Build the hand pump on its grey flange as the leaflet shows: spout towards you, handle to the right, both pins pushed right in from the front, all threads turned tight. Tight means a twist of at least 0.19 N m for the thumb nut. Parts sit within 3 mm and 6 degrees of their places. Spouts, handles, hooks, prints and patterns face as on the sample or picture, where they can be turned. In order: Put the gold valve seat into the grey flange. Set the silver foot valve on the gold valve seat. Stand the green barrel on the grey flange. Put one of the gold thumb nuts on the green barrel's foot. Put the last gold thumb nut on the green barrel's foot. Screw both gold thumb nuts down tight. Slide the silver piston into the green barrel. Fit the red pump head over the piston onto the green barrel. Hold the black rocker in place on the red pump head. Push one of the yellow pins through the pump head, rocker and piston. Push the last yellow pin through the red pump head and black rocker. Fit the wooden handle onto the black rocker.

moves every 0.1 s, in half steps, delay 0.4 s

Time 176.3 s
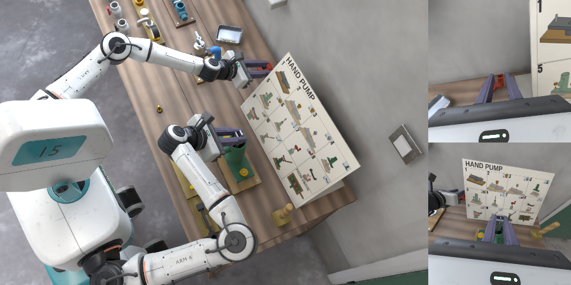C568 R527785370571564530539500408018e518741285 L557821450580551533538500407031e434757429

hold
hold
hold
hold
R500500500500500500529
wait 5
R493494498 L504506502
R485482494 L514516505500498497500
R474478489498492501500 L519524508
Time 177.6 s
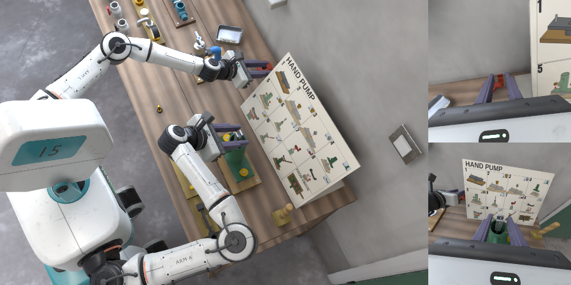C568 R527785370571564530539500408047e518741285 L557821450580551533538500407031e434757429

R464490482498480501500 L520528507
R460506478501472502504 L520526507
R465522477501468502500 L516524505
R473528478500464500500 L511518504500500500477
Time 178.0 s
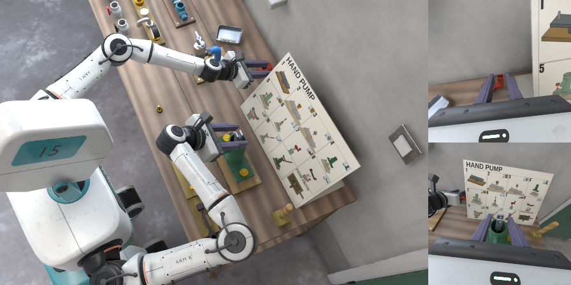C568 R525782369571564530540500408047e518739285 L559823451580550533538500408031e436761427

R483528475500464500500 L505508504
R494522469500464500500
R500520464498464501500
R508514461498464501500
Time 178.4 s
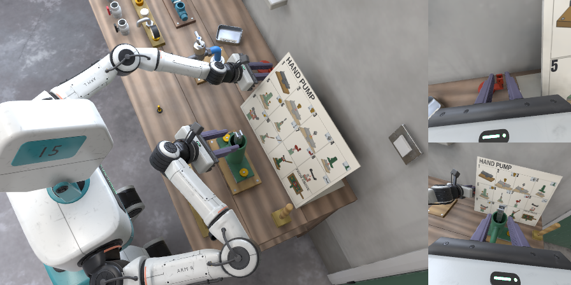C568 R517784364562564545559500419047e521743272 L563829452580550533538500408031e441766422

R513512457498464501500e468522376
R515510453500464500500e455518378
R511512452500464500500
R506518448500464500500
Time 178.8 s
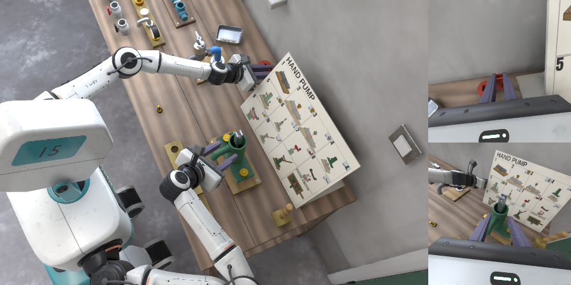C568 R516789357547564560579500438051e520750247 L564829452580550533538500408017e441766422

R500522444500464500500
R493528438500464500500
R481536432500464500500
R473544428500464500500
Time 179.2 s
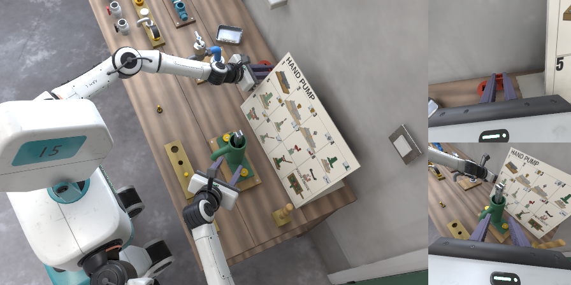C568 R518792347529565571593500462051e508754222 L564829452580550533538500408017e441766422

R471548422499462498500
R472548418499462498500
R476546415498462501500
R480546415500462500500
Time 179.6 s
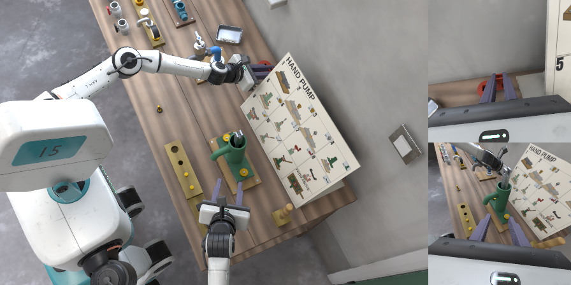C568 R516799332509564576599500488051e493759206 L564829452580550533538500408017e441766422

R481548416500462500500
R483554428500466500500
R484560449499472498500
R488558474497482500500
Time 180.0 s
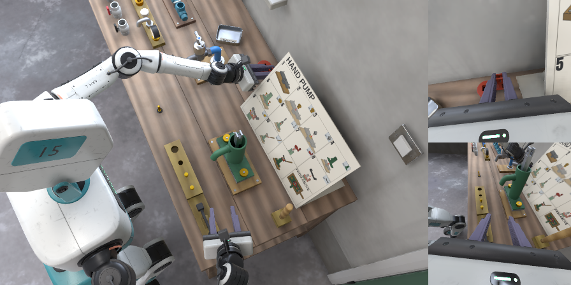C568 R511809314488564576599500515051e480759198 L563829452580550533538500408017e441766422

R491544494497492500500
R495526504
R498510504
hold
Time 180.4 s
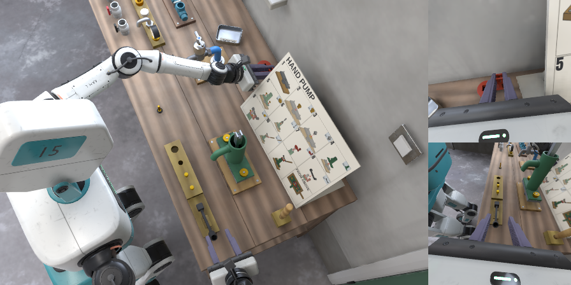C568 R507821300472564572593500537051e479760197 L563829452580550533538500408017e441766422

R500500500
hold
hold
hold
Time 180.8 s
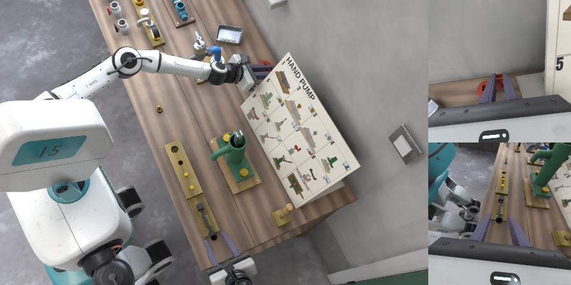C568 R506826301470565570592500539051e481760198 L563829452580550533538500408017e441766422

hold
R499512506502498499500 L494482499
R497524510 L486460495
R495532514 L467438490e462446542
R493534513 L443428481e444436552
R494530512500500500500 L429426476e428440555
R496522508500500500461 L426432469e427446546
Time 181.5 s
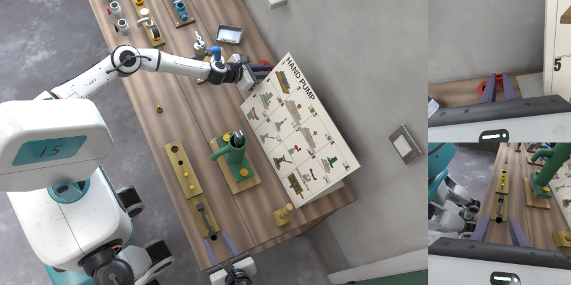C568 R506829302470564571592499539051e482760199 L562826452580550533539500408017e439763425

R498512504 L433432458e439448532
L442432447
L453432435
R500500500 L464434427
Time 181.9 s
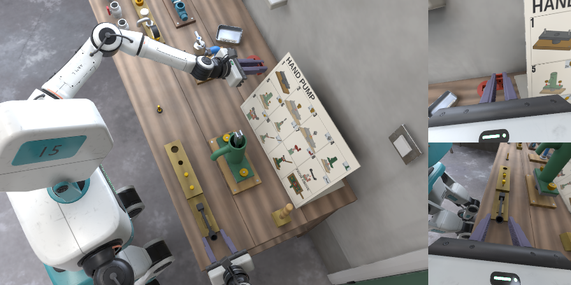C568 R505835305470564571592500540051e486761201 L548811447580550533539500408017e424750436

L475436418e499458488
L483438415e510454480
L486438413e516454475
L488438411
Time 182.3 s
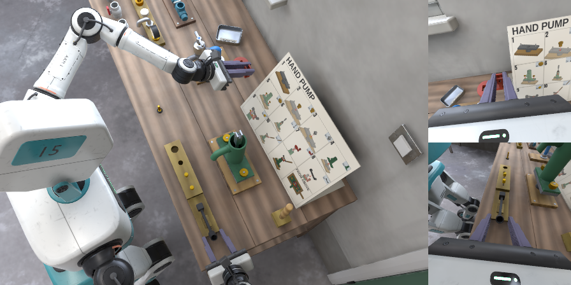C568 R505836305470564571592500539027e486761201 L537796433580550533539500408017e416741438

L489440410
L492442410502500499500
L494444409e532458456
L495444408e531456451
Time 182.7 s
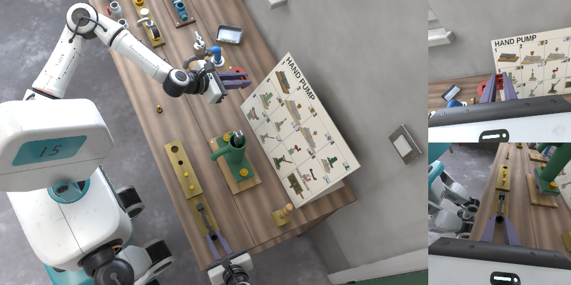C568 R505836305470564571592499540022e486761201 L533783415580550533539500408017e419731433

L495446408e530460447
L496448410e530464444
L500452407e531466439
L500456404e533468435
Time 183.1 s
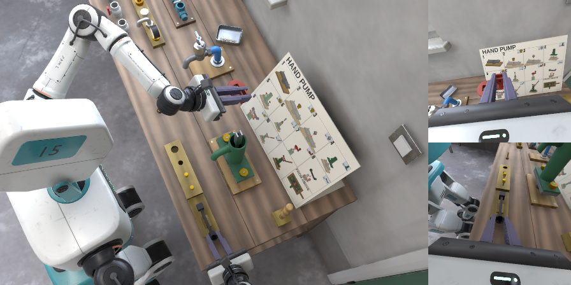C568 R505836305470564571592499540022e486761201 L531771394580550534539500408017e426722424

L501464406e533474432
L503474412e530482434
L505496434e526494448
L503514458
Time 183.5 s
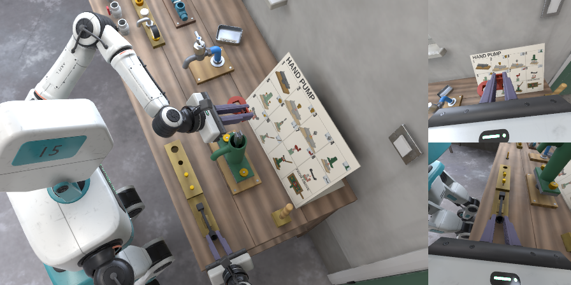C568 R505836305470564571592499539022e486761201 L531761374580550534539500408017e433715411

L501522482
L499520496
L500512500
hold
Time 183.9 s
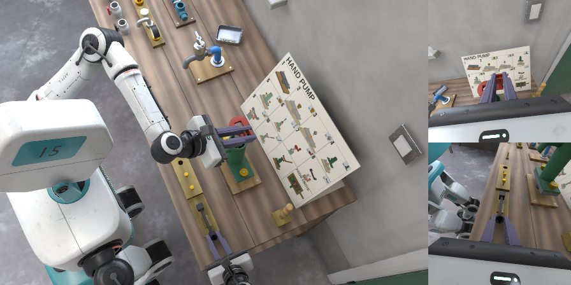C568 R505836305470564571592499539022e486761201 L532760359580550534539500408017e439713399

hold
hold
hold
hold
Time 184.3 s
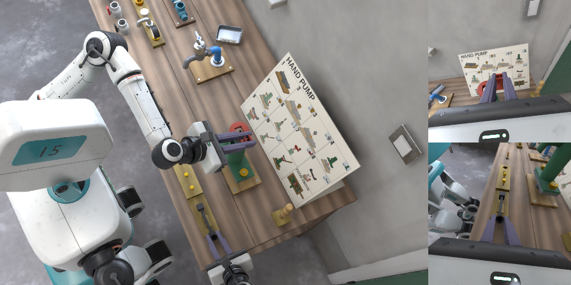C568 R505836305470564571592499540022e486761201 L532763358580550533539500408017e440714399

hold
L500500503
L501504504
L500508503
L500508500
L500508500
L499510498501500502500
L499510498
L500508500
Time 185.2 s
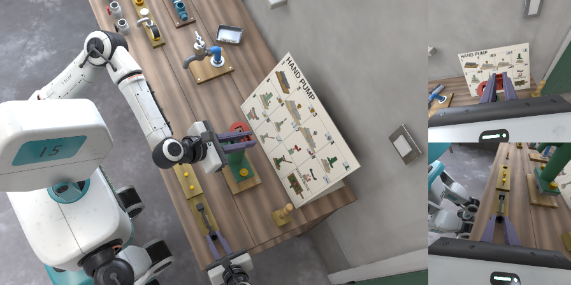C568 R505836305470564571592499539022e486761201 L532764359580550534539500408017e440715399

L498508501
L498510501
L500510500
L500510500
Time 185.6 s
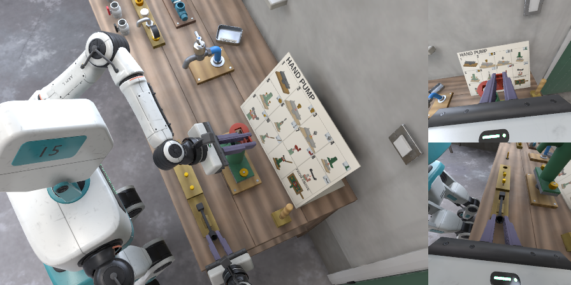C568 R505836305470564571592499539022e486761201 L532766359580550534539500408017e441716399

L499508498
L499508498
L500508500
L498508501
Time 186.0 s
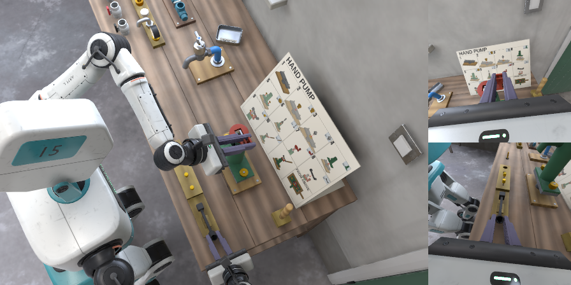C568 R505836305470564571592499539022e486761201 L532769359580550534539500408017e442717399

L498508501
L498510501
L500510500
L499510498
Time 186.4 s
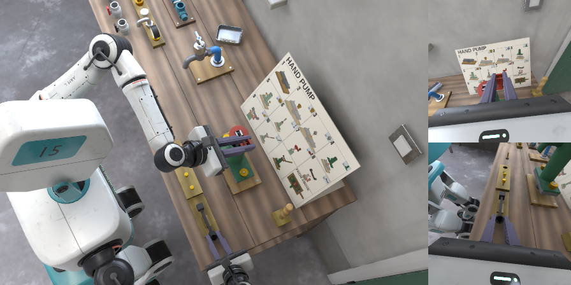C568 R505836305470564571592499539022e486761201 L532771359580550534539500408017e442718399

L499508498
L500508500
L500508500
L498510501
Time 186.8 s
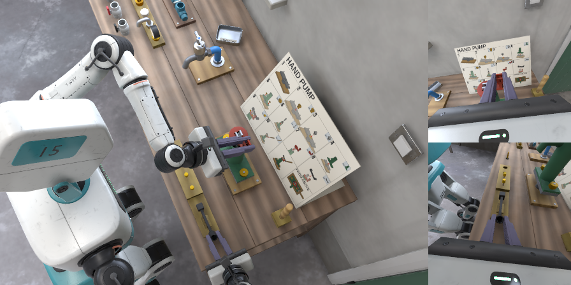C568 R505836305470564571592499539022e486761201 L532774359580550534539500408017e443719399

L497510500
L500508500
L500508500
L500510500
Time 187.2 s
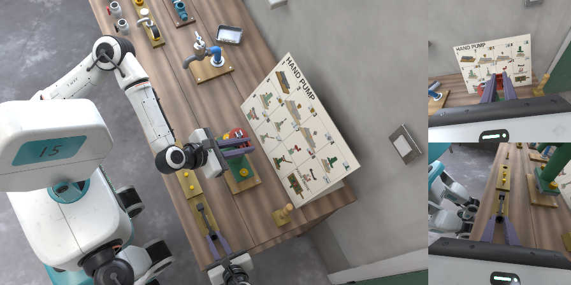C568 R505836305470564571592499539022e486761201 L532776359580550534539500408017e444720399

L499510498e502498493
L497510500
L498514501
L498516501
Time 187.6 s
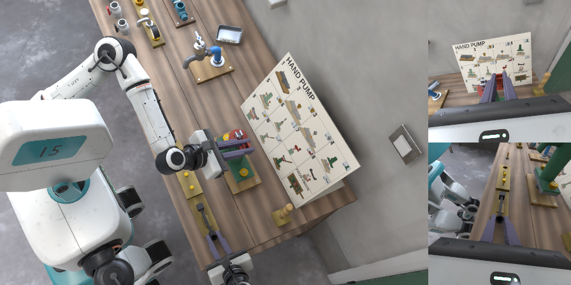C568 R505836305470564571592499539022e486761201 L532778359580550534539500408017e445721399

L500498503498500501500
L500498503
L500498503497498500500
hold
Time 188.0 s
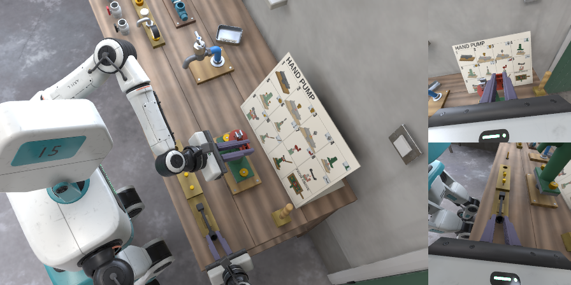C568 R505836305470564571592499539022e486761201 L532779359580549535538502408017e445721398

hold
hold
L499500498497500500500
L498500497496500501500
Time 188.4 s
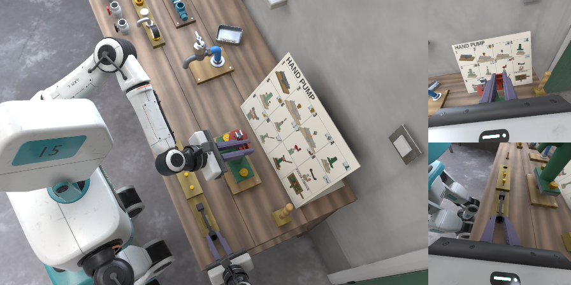C568 R505836305470564571592499540022e486761201 L532779359580549534539501408017e445721398

L499500496496500501500
L502500499
L503496500
L502496503500500500500
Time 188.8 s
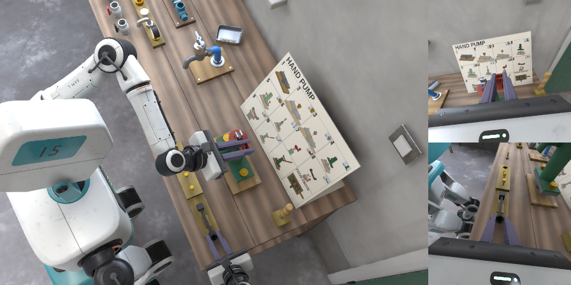C568 R505836305470564571592499540022e486761201 L532779359580550534539500408017e445721399

L501498504
L498498504
L497498502
L496498501
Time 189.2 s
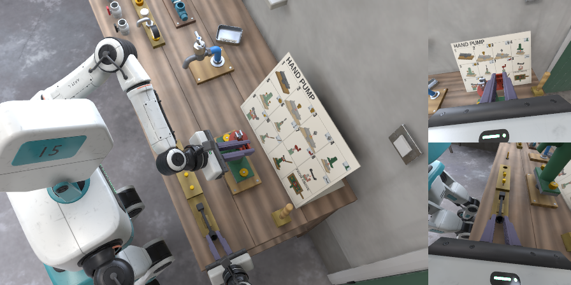C568 R505836305470564571592499539022e486761201 L532779359579551533539499408017e445721399

L494498499
L496498498
L498500497
L499500498
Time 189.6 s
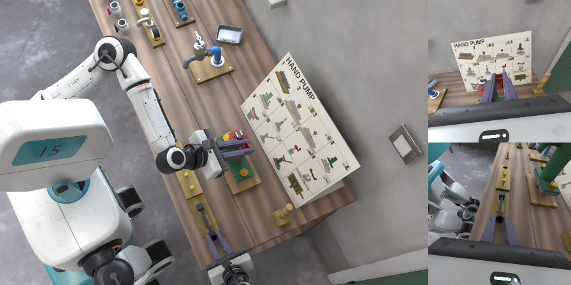C568 R505836305470564571592499539022e486761201 L532779359580551533539499408017e444721400

L500502500
L500506500
L500508500
L500508500
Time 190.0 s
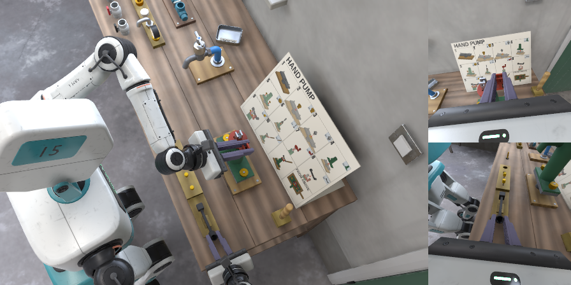C568 R505836305470564571592499539022e486761201 L532779359580551533539499408017e444721399

L499506498
hold
L499502498
hold
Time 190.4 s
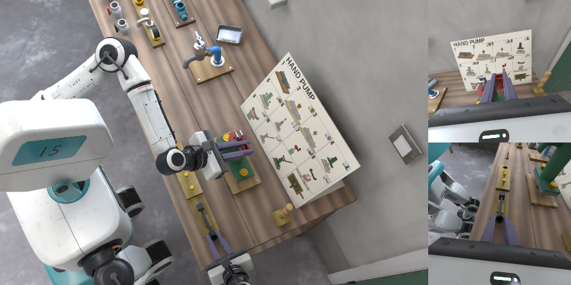C568 R505836305470564571592499539022e486761201 L532781359579551533539499408017e445722399

hold
L500502500498500501520
hold
hold
hold
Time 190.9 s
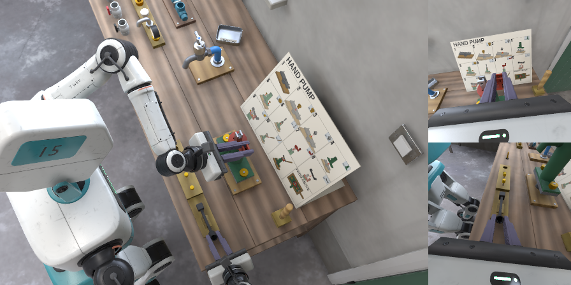C568 R505836305470564571592499539022e486761201 L532781359580550533539499408017e445722399

hold
hold
L496494498
L485482494
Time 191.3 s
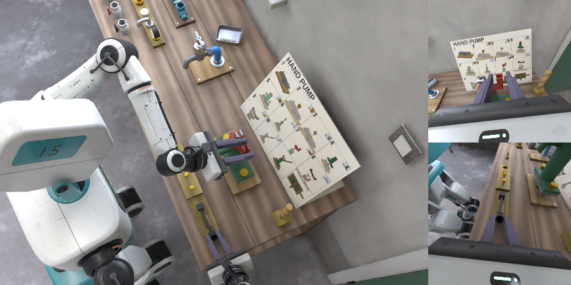C568 R505836305470564571592499539022e486761201 L532782359579551533539499408037e445722399

L467476487500504500500
L445484481501512504500
L433500478500522507503e469480531
L434520480502530509500e467490543
R500492500 L445532487501532512500e467502553
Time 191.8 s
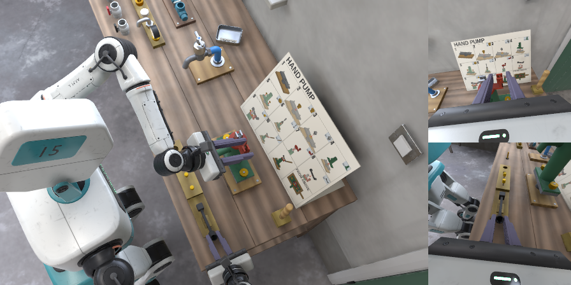C568 R505836305470564571592499539022e486761201 L528779357580551532538499407037e444720400

R501474502 L459532496500532513500
R504450509 L468528501501534512500
R511426522 L474526505501534512500
R521414534 L473526508501532512500
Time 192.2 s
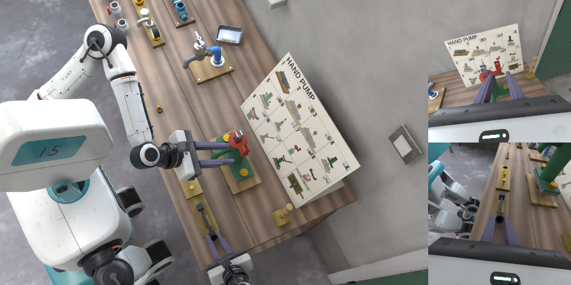C568 R505835305470564570592499539022e486761201 L514782353581556516518502402040e437718409

R528412544 L467532510501532512500e451518555
R529414548 L456540508500534510500e447522553
R530414550 L440550508500534510500e444528552
R532414551 L429562506501532512500e448534550
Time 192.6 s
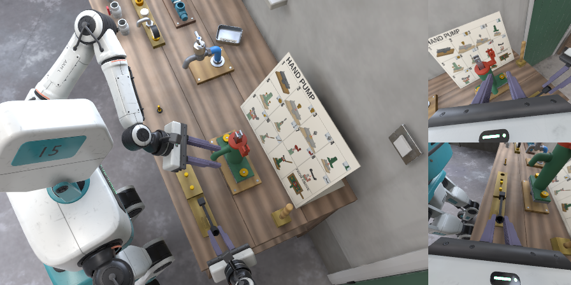C568 R507821309470565570592499540022e486760201 L508788354578563496493503400040e428722422

R532414551 L425570504501530512500e453534541
R532416551 L431574502500532510500e455534534
R530416550 L446576501500532510500
R530416550 L463576501501530512500
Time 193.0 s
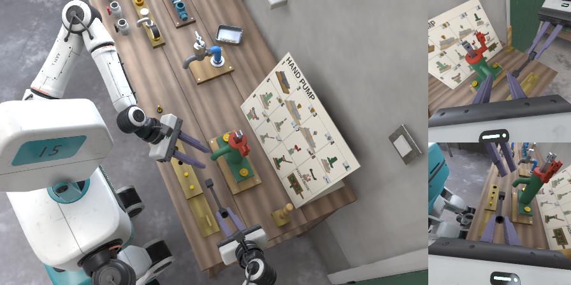C568 R514802319470565570592500540022e496759208 L495799356569569478467502405040e416729434

R532416549e538466554 L482574496502524509500
R532416549 L495564494500516507500
R529420548 L502546493
R524438542 L505526494
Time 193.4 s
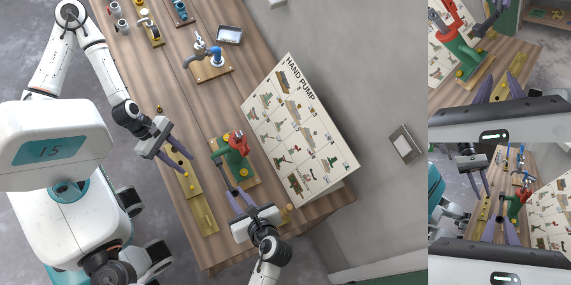C568 R521783331470565570592500540022e506755219 L483815356557574463446499416040e409736440

R520470533 L502512496e512508499
R513498520
R507514510
R503516500
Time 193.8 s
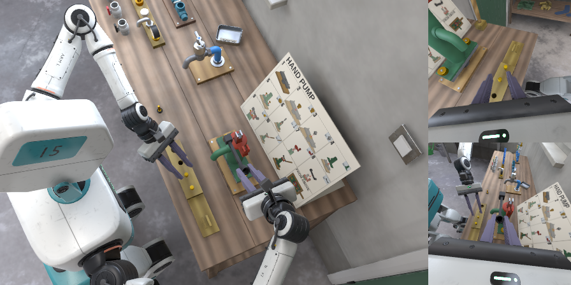C568 R527767341470565570592500540022e513747231 L483826354552575459440498420040e413742440

R500508500503500500500
hold
hold
hold
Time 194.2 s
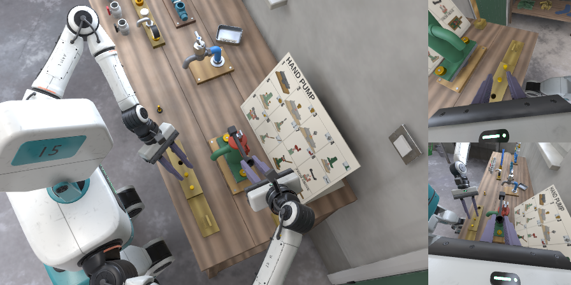C568 R529768343470564570592500540022e514747234 L483826354552575459440498420040e414742440

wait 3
R503502508499500506500 L503512500503502500500
R507508515497502510500 L507524500504502499500
R511512524495502514500 L509528498504502499500
R511510527494502515500 L505524496503500500460
R507508522496502511500 L503514498
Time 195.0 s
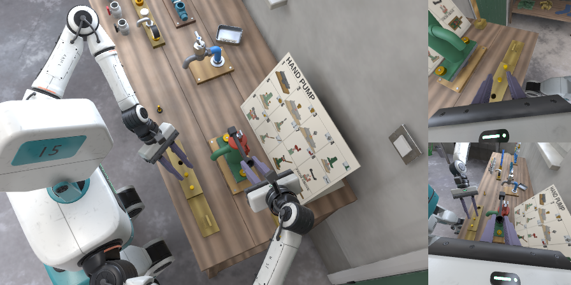C568 R529768344470564571592500540022e514747234 L483826354552575460440498420040e415742439

R505508516499502508500
R504506509
R505506504
R504506502502500499500
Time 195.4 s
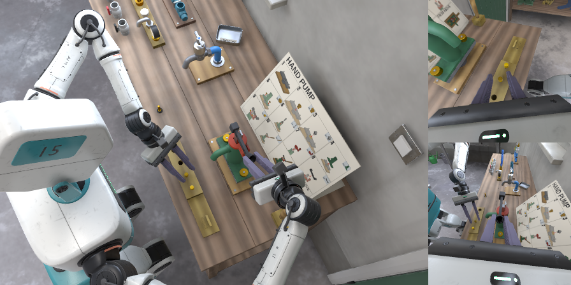C568 R531771349464564568592511538022e517747242 L485832354551577461440500420040e418747439

R503506500502500496500
R499506498506500485500
R496506498510500477500
R496504498508500484500
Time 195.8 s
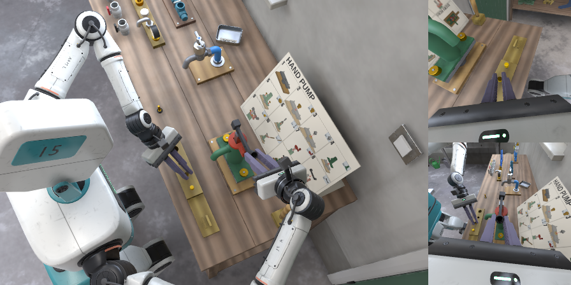C568 R532773351463563568592513538022e518748243 L485832354551577461440500420012e418747439

R499500498504500495500
hold
hold
R500504500 L500482500
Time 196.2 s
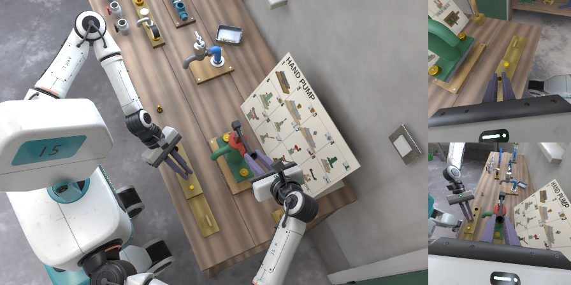C568 R532774350470564571593501538022e516749238 L485832354551577461440500420012e418747439

R500510500 L500462503502500499500e490460497
R500512500500498500500 L505448514507502492500e482448496
R500510500 L512444526512506486500e470452500
L518454537514508479500e467472503
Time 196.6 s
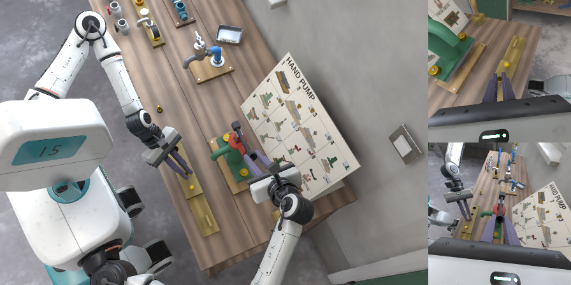C568 R532774350471564571593499538022e516749238 L485832354551577461440500420012e417746439

L523468543519508475500e467496513
R500500500 L527474542522508473500e469518519
L529474538521508471500e470530520
L531470534521508471500e473532518
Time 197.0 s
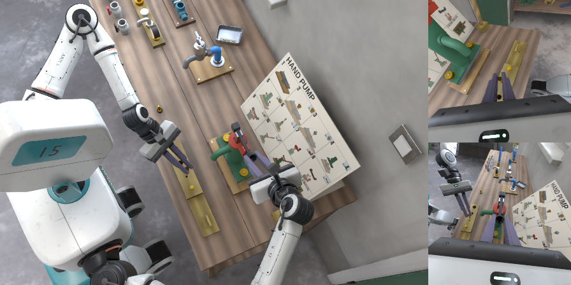C568 R532777350471564571592499539022e517750238 L487820358556575464438510422012e412736439

L533466530522508473500e480528513
L534462525522508473500e484522509
L533458520521510471500e483522511
L529458515519510473500e486528508
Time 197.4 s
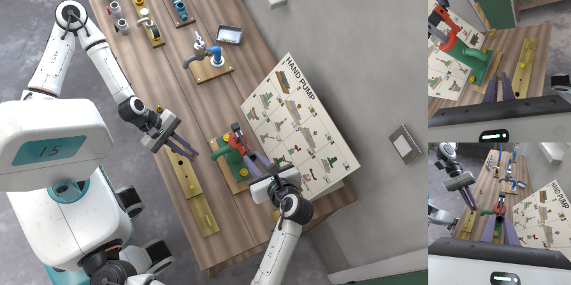C568 R532777350471564571592500539022e517750238 L493814367569567472438535430012e405741443

L526460511519508473500e490534507
L521462501521508471500e496540505
L516462495521508471500e498546504
L512468493519508475500e493566508
